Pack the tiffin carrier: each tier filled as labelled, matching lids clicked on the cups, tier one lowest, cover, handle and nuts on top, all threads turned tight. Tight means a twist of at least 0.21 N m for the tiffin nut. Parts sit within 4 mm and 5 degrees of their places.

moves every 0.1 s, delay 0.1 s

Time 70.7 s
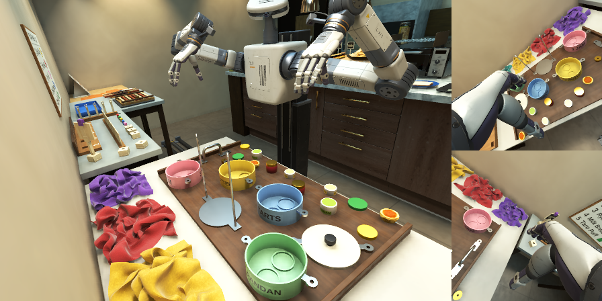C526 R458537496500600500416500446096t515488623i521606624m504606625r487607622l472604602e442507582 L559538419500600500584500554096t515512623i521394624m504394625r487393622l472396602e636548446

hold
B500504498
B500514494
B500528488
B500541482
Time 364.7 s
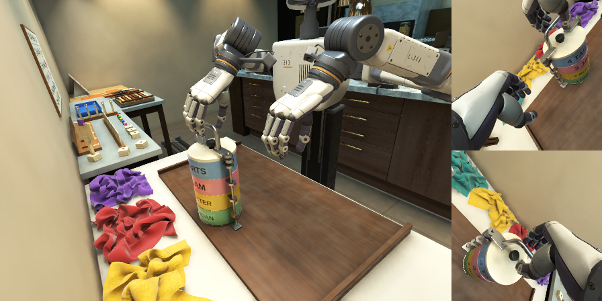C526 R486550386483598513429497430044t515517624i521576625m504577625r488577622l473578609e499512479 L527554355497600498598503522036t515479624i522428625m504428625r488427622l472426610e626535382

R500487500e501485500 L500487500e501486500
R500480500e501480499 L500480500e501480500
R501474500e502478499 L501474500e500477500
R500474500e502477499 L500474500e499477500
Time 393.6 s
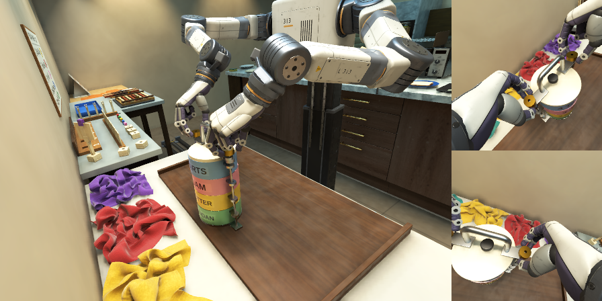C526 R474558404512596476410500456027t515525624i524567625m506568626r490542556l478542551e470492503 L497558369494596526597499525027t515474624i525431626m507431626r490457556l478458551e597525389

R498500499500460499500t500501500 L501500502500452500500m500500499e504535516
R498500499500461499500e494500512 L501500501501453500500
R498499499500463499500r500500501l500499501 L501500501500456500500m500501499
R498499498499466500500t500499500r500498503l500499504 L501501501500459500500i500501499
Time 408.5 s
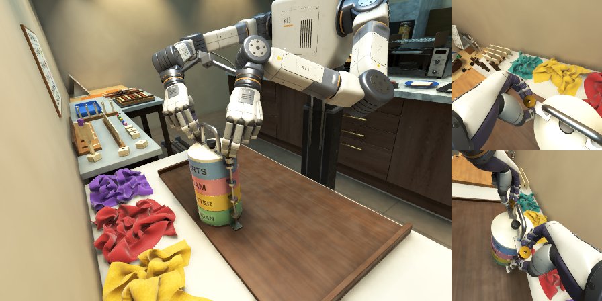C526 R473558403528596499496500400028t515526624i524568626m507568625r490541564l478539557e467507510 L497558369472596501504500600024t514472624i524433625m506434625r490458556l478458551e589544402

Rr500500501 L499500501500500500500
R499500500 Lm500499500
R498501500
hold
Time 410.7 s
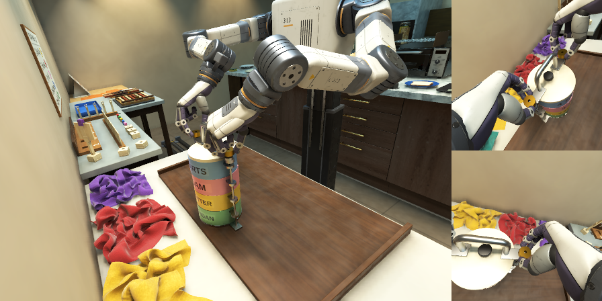C526 R474559403505596473402500482020t515530624i524563626m506566625r490540560l479540554e471504502 L497558368502596528600500492020t515469624i524434625m506435625r490460559l479461553e588529394

Lr500499498
R500500502500502500500
Rr499501498l500501498 Lr500499499l500499499
R500500501
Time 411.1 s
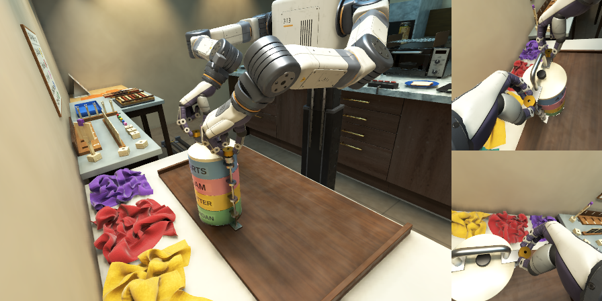C526 R474559404501596472400500497020t515530624i524563626m506565625r490541557l478541552e475505498 L497558368506596527597501475020t514469624i524434625m506435625r490459557l478460552e580522395

hold
R500500501500499500500t500507498i499496499m500496499 L500500501499499499500t501494498i499504499m500503499
R500500501500498500500t499500500i500500501m500499500r501500501l500499501 L501500502499497499500t501500500i500500501m500501500r500501500l500501500
R500500502500489500500t500498500i500502500m500502500 L502500502499487499500t500502500i500498500m500498500
R499500501500475500500t500497500i500504500m500504500e486496520 L503501502500471500500t500502500i500497500m500497500
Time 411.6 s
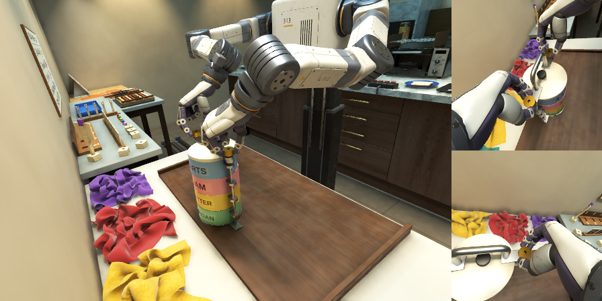C526 R474559404501596473400500495022t515528624i524564626m506566626r490542556l478542551e474505498 L497558368507596527598499478022t514471624i524433626m506435625r490459557l478459551e580523395

R499500501500463500500 L504501502500456500500
R498499501500457499500m500501500 L504500503499448500500i500499500e542538502
R498499500500454499500i500502500r499499502l501499502 L503499502499446501500e528535509
R497499499500453499500r499500503l501499504 L501500502500444501500
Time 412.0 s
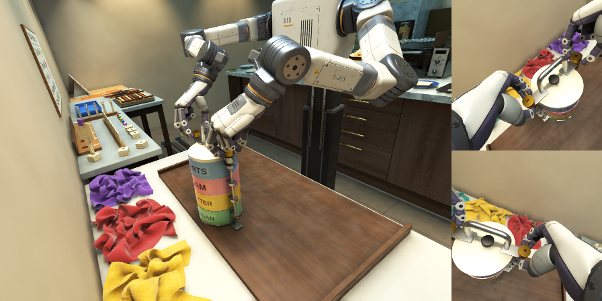C526 R474559404514596478414501449027t515526624i524568626m506569625r491542557l478541552e468504507 L497559369492596525594499534026t514472624i524431626m507431625r490459557l478460551e595535394

R498499499499454499500e492495517 L501500501500446501500
R498499498499458499500r500500502l500500502 L501500502500450501500m500502499
R498498498499461500500 L501500502500453500500
R499498497498463500500i499499499r500499501 L500500503500456500500
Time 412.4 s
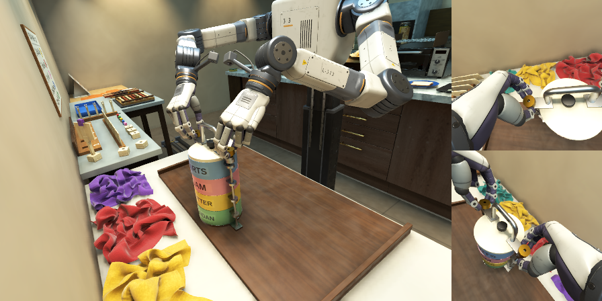C526 R473559404525596490457502410028t515526624i524569626m506569626r490541560l478540555e465503514 L497558369476596513550501587025t514472624i524431626m506432625r490459557l478460551e598544399

R499500498498466500500 L500501503500459499500
R499500499499475500500r500500502l501500501 L499500502500471499500
R500500500500487500500r500500502l501499502 L499500501500486499500
R501500500r500500502l501499502 L500500500500496499500m500500501
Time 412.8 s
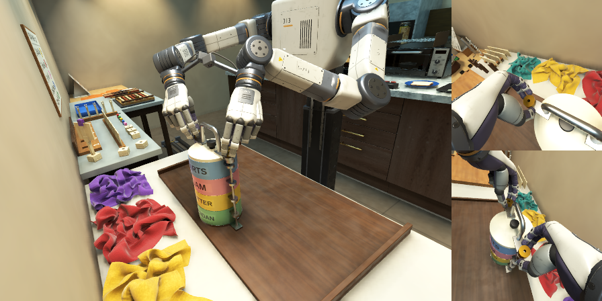C526 R473558404528596499495500400028t515526624i523569625m506568625r490541562l478540556e467509511 L497558370472596501505501600025t514472624i524431626m506432624r490459557l478460551e588546404

Rr500500502
Rl500500501 Lt500501500r500500502l501500502
R500500500r500500501 Lt501502501r500499504l501501505
Lr500501505
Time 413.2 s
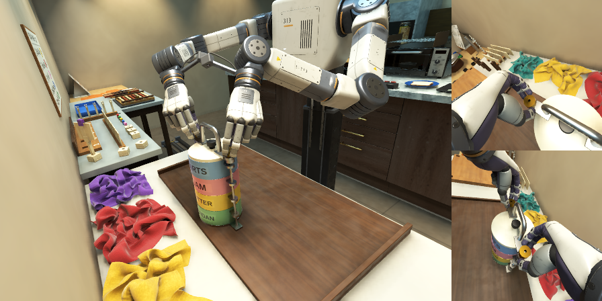C526 R473559404528596499497500400028t515526624i523569625m506568625r490541564l479539558e467509510 L497558370473596500503501600026t514473624i524431626m507432625r490459558l478460552e587546405

L499501500
Lr500500502l500500502
L500501501r500500502l500500502
hold
Lr500500502
